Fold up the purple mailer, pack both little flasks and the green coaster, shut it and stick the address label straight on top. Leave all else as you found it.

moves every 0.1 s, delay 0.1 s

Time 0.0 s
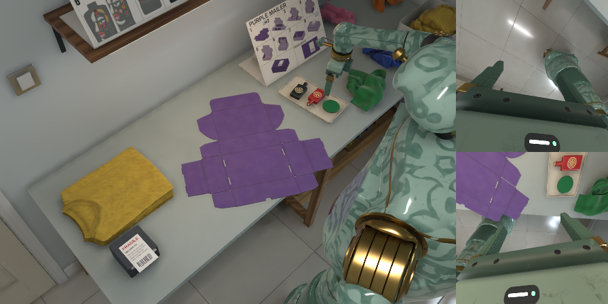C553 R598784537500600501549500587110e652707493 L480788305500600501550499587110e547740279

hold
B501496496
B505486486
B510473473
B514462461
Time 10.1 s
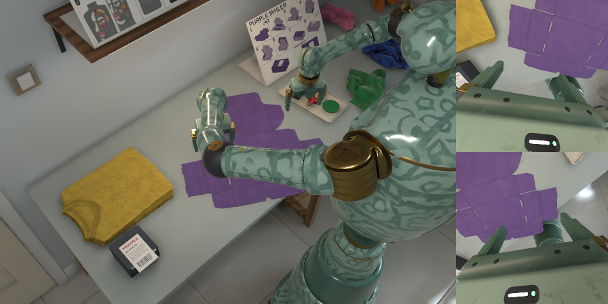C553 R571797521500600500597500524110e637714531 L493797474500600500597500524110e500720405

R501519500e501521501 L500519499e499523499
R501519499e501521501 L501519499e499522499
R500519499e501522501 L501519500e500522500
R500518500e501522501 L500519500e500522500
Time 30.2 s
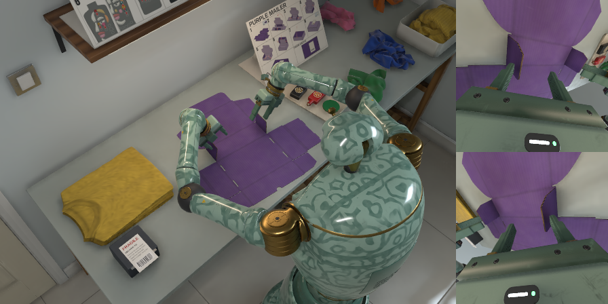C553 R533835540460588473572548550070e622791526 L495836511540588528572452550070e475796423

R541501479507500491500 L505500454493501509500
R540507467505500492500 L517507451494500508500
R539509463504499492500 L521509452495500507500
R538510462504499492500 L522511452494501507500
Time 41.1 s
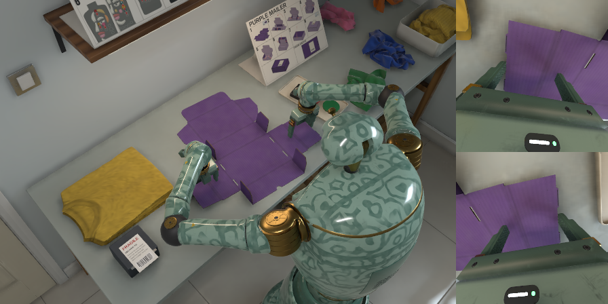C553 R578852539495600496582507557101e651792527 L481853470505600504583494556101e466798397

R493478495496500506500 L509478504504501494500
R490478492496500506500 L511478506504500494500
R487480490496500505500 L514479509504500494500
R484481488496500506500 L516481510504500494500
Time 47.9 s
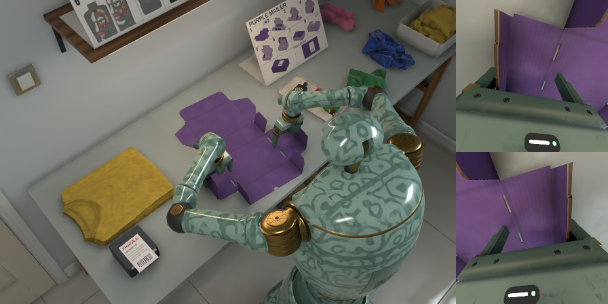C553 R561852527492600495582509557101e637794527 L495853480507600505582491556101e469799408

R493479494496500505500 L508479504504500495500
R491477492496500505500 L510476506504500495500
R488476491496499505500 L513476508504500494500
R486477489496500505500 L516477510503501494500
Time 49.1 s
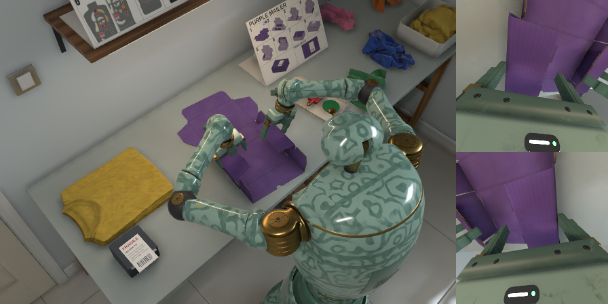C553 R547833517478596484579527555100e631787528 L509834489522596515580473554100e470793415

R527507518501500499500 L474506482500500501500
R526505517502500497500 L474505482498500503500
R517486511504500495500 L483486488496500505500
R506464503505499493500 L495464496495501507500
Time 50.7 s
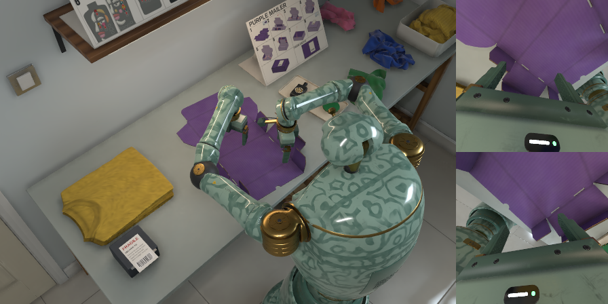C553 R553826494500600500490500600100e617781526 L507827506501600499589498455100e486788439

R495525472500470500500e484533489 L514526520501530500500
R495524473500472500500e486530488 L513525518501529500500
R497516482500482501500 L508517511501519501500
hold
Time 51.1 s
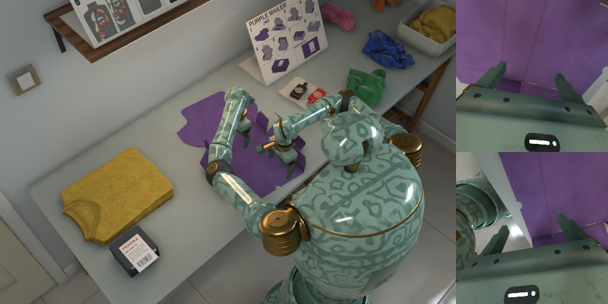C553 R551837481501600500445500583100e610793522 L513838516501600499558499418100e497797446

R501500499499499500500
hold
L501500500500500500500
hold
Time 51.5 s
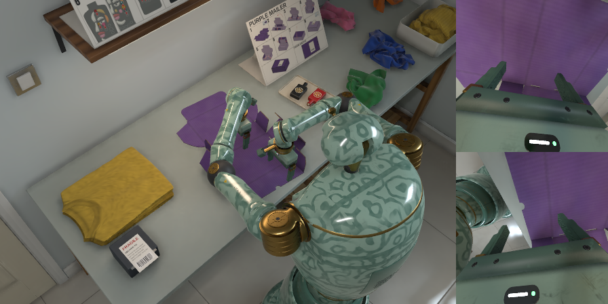C553 R551838480500600500442500582100e610796521 L513839516500600500556500417100e498798446

hold
R499515504502501501490 L502514501502500501490
R499528508504501502500 L504530503503500502500
R500522506 L504535503
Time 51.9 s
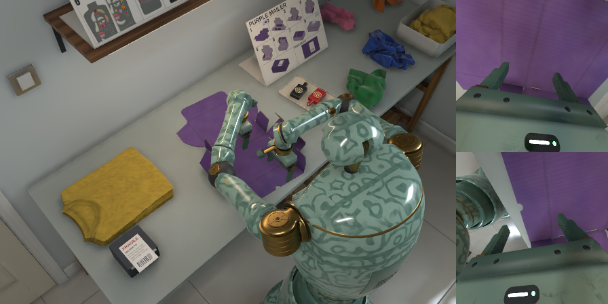C553 R551842481499600501443498582090e610797520 L514844516499600501556502417090e499799446

R500509502501500501500 L502530501
R500513501501500501500 L500523499
R500523503501500502500e508523493 L500516499501500500500
R500522503501500501500e507522493 L501512500
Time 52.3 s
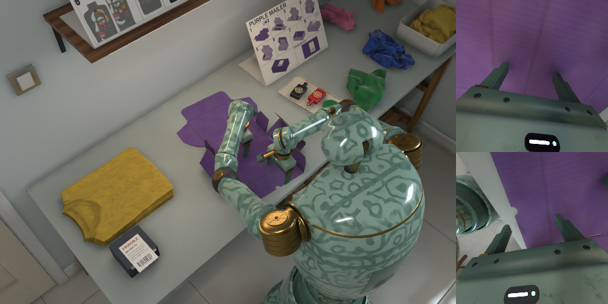C553 R550850483498600504443496582090e612804519 L514855517498600502556503417090e502806445

R500514502 L500508500
R499509501 L500509500
R498507502 L500511500
R496504506
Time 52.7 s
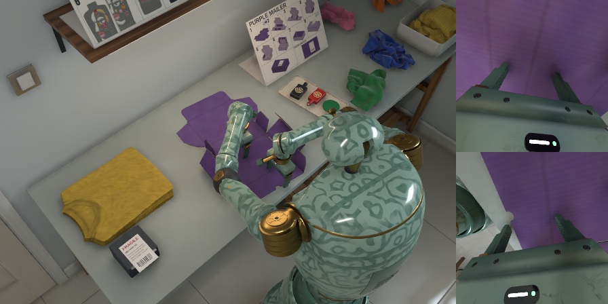C553 R550856484497600504444495582090e614810517 L514857517499600502556502417090e503807445

R494501509 L500511500
R495501508
R496500507
R496497507
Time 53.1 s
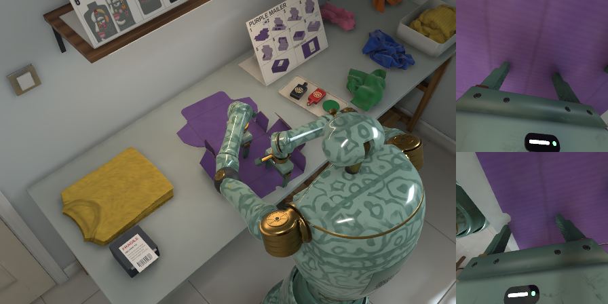C553 R550857485498600503443497582092e614811516 L515857517499600501556501417089e503807445

R496494507
R496491507503501502500
R496489506504501503500
R495486507505500504500
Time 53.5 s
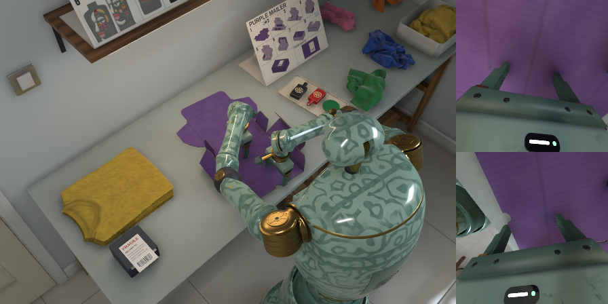C553 R549854485497600504443495582092e614810517 L515857517499600501556501417089e503807445

R495484508506500505500
R494481509509501507500
R493479510512501508500e497488504
R492477512515501510500
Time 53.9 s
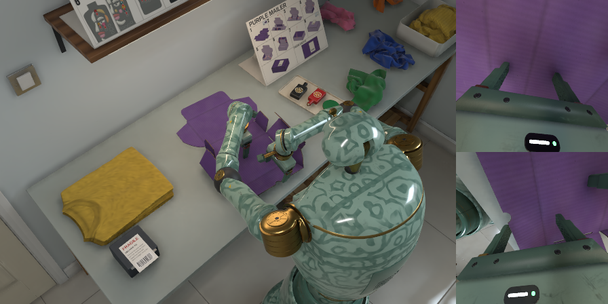C553 R549848486491599513444484581092e613805519 L515857517499600501556501417089e503807445

R491478513516501511500
R490483515513501509500
R488489517509500507500
R486497520504501503500
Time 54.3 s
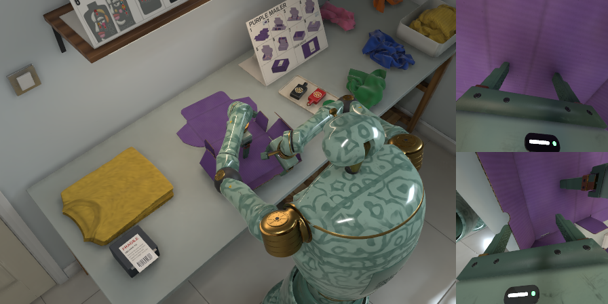C553 R547840489481594529447465577092e611799520 L515857517499600501556502417089e503807445

R486506521500501500500
R488509518500501501500
R491511515
hold
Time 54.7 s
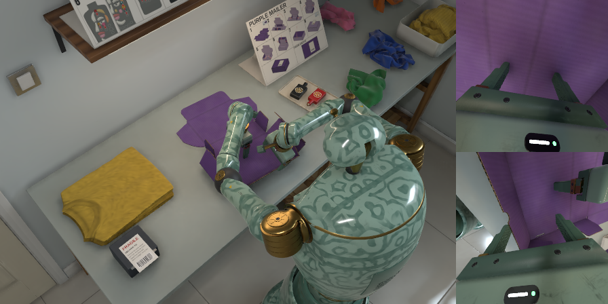C553 R544837493482595525445470578092e611797521 L515857517499600502556502417088e503807445

R493512512506502504500
hold
R493511511
R498507505504501503500
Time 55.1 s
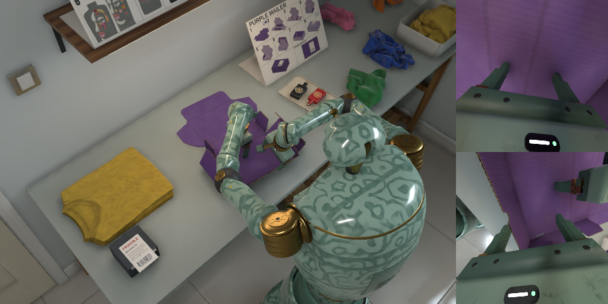C553 R544837493483595524445470578092e611797521 L515857517499600502556502417088e503807445

R503504499503501502500
R507505493500501500500e502503500
R510507488497500498500e502506499
R511512485495500497500
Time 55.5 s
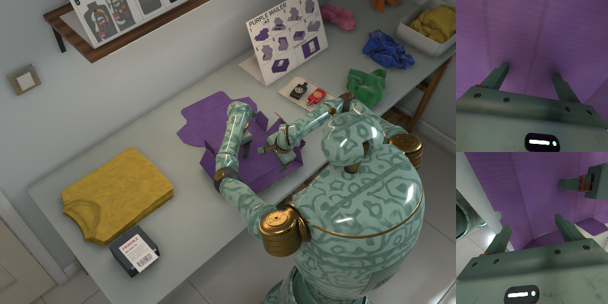C553 R546838490485596522445473579090e611797521 L514857517500600501556501417090e503807446

R510519486495500497500
R508524489
R506524492
R503515496
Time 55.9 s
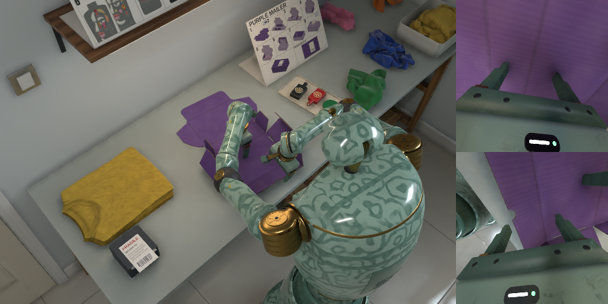C553 R551847484488598517444479580090e613803520 L514857517500600501556501417089e503807446

hold
R500501500
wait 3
R499501501
R499501502
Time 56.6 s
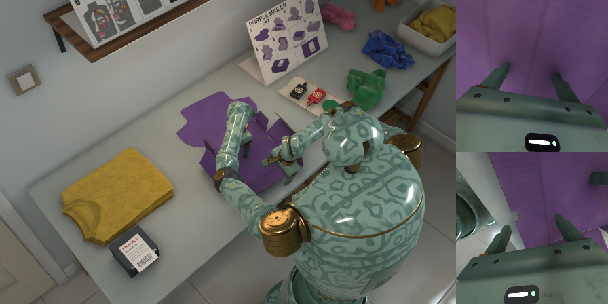C553 R551849484488598517444479580090e614806519 L514857517500600501556501417089e503807446

hold
hold
hold
R494498509504500503500
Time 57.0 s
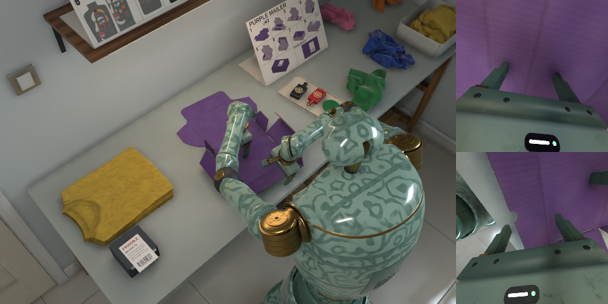C553 R551850484488598517444479580090e614806519 L514857517500600501556501417089e503807446

R489494517508500505500e500502499
R489488516509500506500e499498500
R492484511509500507500
R492485511508500506500
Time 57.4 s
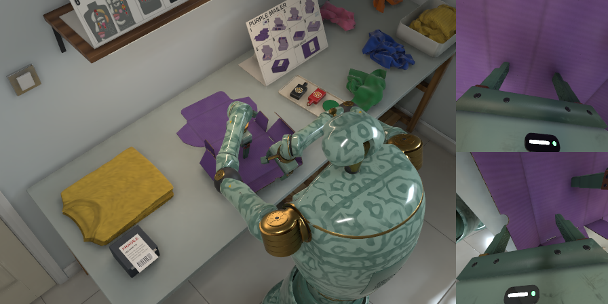C553 R548846489481594527446467577091e614805519 L514857517499600501555501417089e503806445

R493488510505500504500
R493491510
R493493510
R492495512499500499500
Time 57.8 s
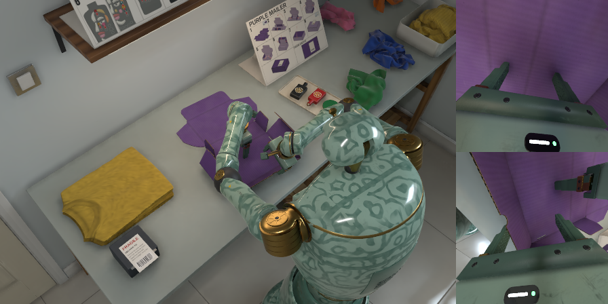C553 R545841492477592533448460575091e613802520 L514857517499600501555501417089e503806445

R492498513497500497500
R494499509497500498500
hold
hold
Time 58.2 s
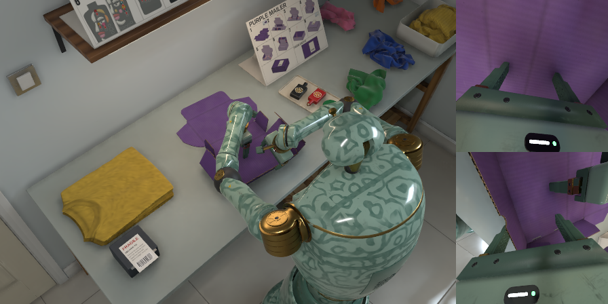C553 R543840496480593529447464577091e613801520 L514857517500600501555501417089e503806445

R499500502
R499501501499500499460
R502506498494500496500
R504511497489500492500
R502515500486500490500
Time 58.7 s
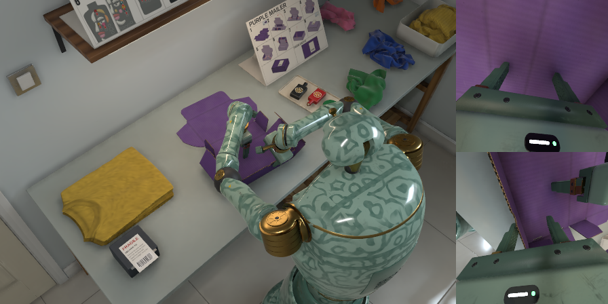C553 R543841495482595525445469578051e613801520 L515857517499600501555501417089e503806445

R499519503486500491500
R497524505488500491500e498517493
R496524505489500492500
R497521504492500494500
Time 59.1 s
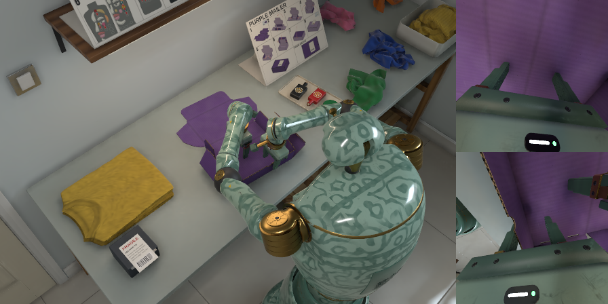C553 R544848495496600506443493582051e612805518 L514857517499600501555501417089e503806445

R499518503494500496500
R499515502496500498500
R499512502497500499500 L500508500
R499510501 L499494499501499501500
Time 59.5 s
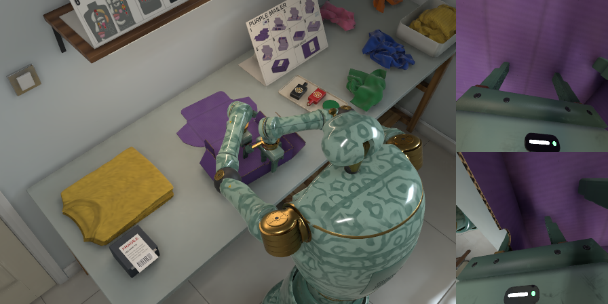C553 R543855496503600496443505582051e611809516 L515857517500600501555501417089e503807446

R500510501 L496479498500499500500
R500510501 L484473498499499499500
R500510501 L473480498
L464490499498499499500
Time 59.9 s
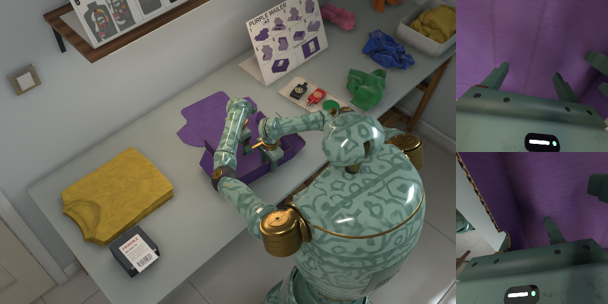C553 R543856496503600496443505582050e611810516 L512850516500600500556500417090e500804445

L461497499498500499500
L461499497498500499500
L464500494498500499500
L470501491498500498500
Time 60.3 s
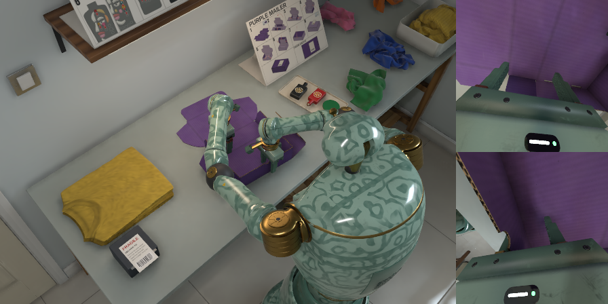C553 R543856496502600496443505582050e611810516 L496847515502600497557497418090e497799445

L476502488498500498500
L489501487
L502499488499500500500
L505496491
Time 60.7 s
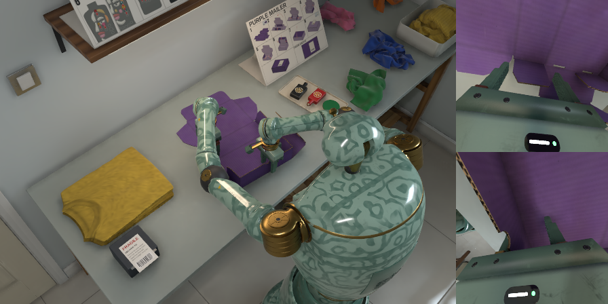C553 R543856496502600496443505582050e611810516 L486847510504600495557494418090e492799441

L505493494
L507490493
L509488490
L511487486
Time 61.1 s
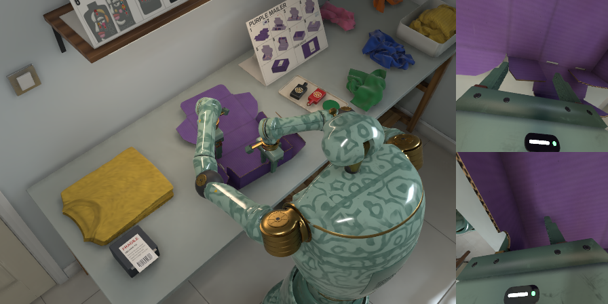C553 R543856496502600496443505582050e611810516 L489843506503600495557494418091e488800438

L514488482
L517491479
L518495478e489501486
L517500478
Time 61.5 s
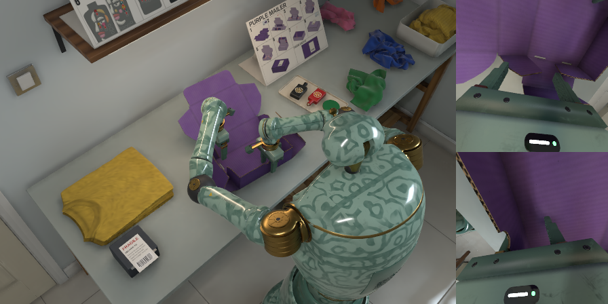C553 R543856496502600496443505582050e611810516 L494836499502600496557496418091e482798432

L517504479498500498500
L516508480
L514511482499500499500
L511512486501500500500
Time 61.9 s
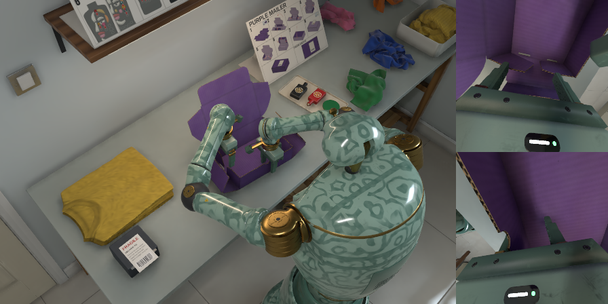C553 R543856496502600496443505582050e611810516 L501836490502600497557496418090e478799426

L509512489501500501500
L508510491501500500500
R500510501498500498500 L506508493500500500500
L504506496
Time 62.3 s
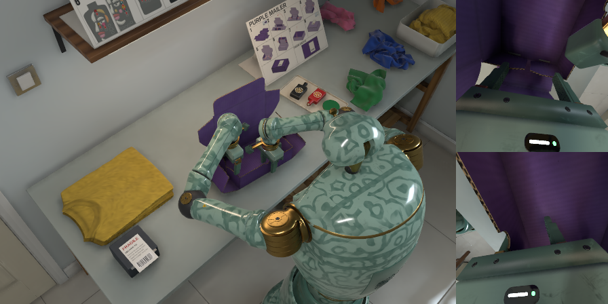C553 R543856496502600496443505582050e611810516 L505839485499600501557501418089e476802421

hold
hold
hold
R500487502 L502507499499500499489
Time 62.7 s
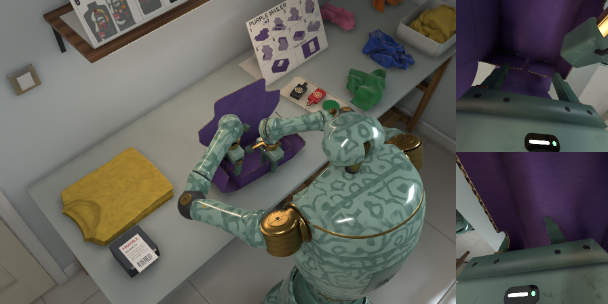C553 R543856496502600496443504582051e611810516 L506839484499600501557501418089e476802421

R500464502
R500447502498502499500
R503446504499506501500e502462514
R509456512498516506500e519475515
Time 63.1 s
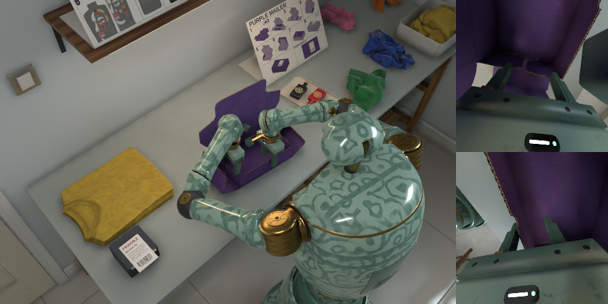C553 R543846497503600495443506582051e610799520 L506839484500600499557499418078e476802421

R514468520497525510500e535487515 L500505500
R516474525497530512500e542492513
R516477525497531512500e542495510
R517481525496530512500
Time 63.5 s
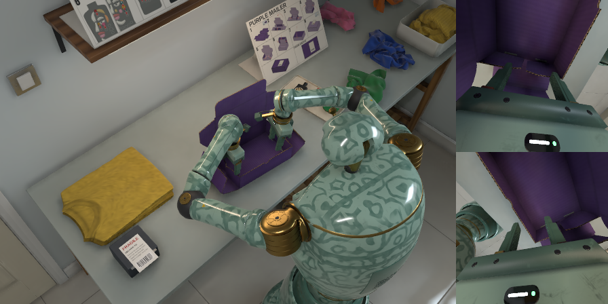C553 R547829503490599494467503594051e622792526 L506839484500600499557499418078e476801420

R518485524493529513500
R520490523490528513500
R521495522487527513500
R522499520485525514500
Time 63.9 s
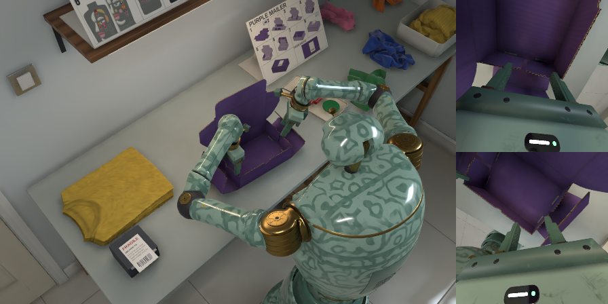C553 R556820515465594495516511598051e643793528 L506839484500600499557499418078e476802420

R523501519484524515500
R523502520484524515500
R522504521483524515500
R521510520482523515500
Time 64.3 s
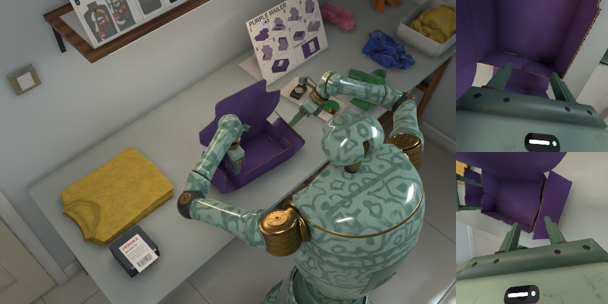C553 R565820523446583491542536583051e666797522 L506839484500600499557499418078e476801420

R521516518481521515500
R519525517479519516500e537505473
R517530516479517516500
R511521511487511510500
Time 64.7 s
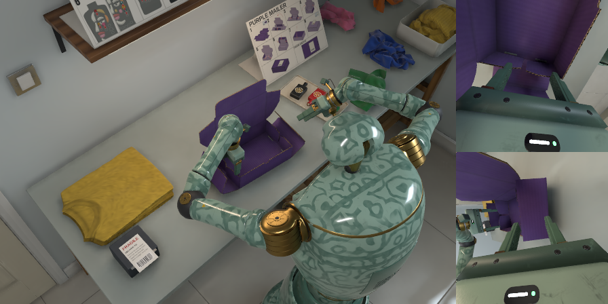C553 R575827532423563491553570548051e685799511 L506839484500600499557499418078e476801420

R503507504496504504500
R499501500 L500505500501500500500
hold
R498501500
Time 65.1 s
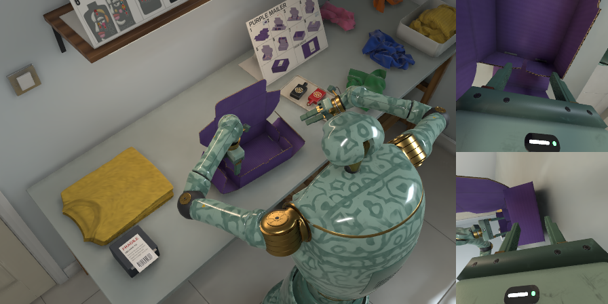C553 R578832535417555492549580534051e689800507 L506839484500600500557499418078e476802420

R490505501
R482510502
R479512501500501500500
R479513500
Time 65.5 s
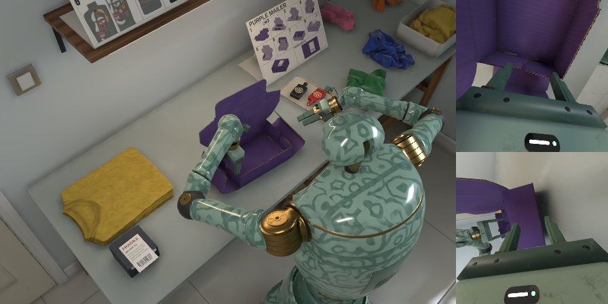C553 R574835535417555492549580534051e685804508 L506839484500600500557499418078e476802420

R479514498
R480513498
R484510498
R488506499
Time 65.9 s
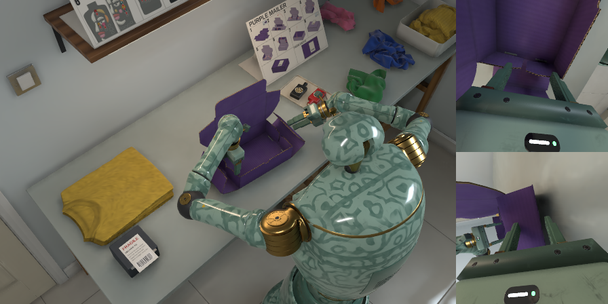C553 R565840535417555492549580534051e677811510 L506839484500600500557499418078e476802420

R491499497501500499500
R491492495502500498500
R490490494502500497500
R489491493502500496500
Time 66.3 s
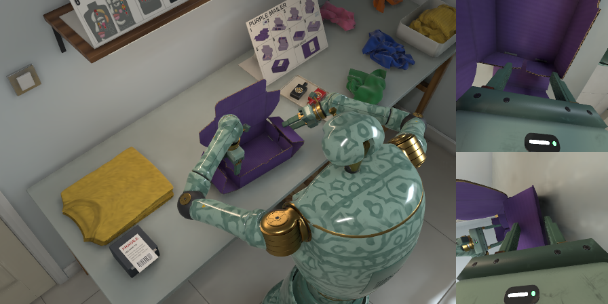C553 R561840534417556493550579535050e674812511 L506839484500600500557499418078e476802420

R488491492503500495500
R486492491504500494500
R485494489504500494500
R485497489505500493500
